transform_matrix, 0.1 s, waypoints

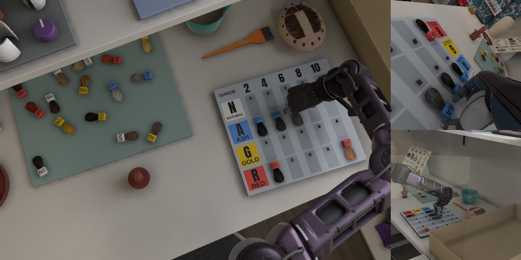R 316 -495 38, 15 -3 -99, 20 98 0, 17, tips 13 18 104, 13 60 105, 6 37 56, -8 35 50, -18 34 45. Base. Camera 177 -104 1130, 20 -12 -97, -52 -85 0
matrix: -0.969 0.198 0.146 0.316 0.195 0.980 -0.033 -0.495 -0.150 -0.004 -0.989 0.038; gripper: 0.017; thumb: 0.013 0.018 0.104; index: 0.013 0.060 0.105; middle: 0.006 0.037 0.056; ring: -0.008 0.035 0.050; little: -0.018 0.034 0.045
base: 0.000 0.000 0.000

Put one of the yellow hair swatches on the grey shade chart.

matrix: -0.968 0.198 0.154 0.316 0.195 0.980 -0.033 -0.494 -0.158 -0.002 -0.988 0.051; gripper: 0.019; thumb: 0.013 0.017 0.104; index: 0.013 0.061 0.105; middle: 0.006 0.037 0.060; ring: -0.009 0.034 0.054; little: -0.017 0.033 0.048
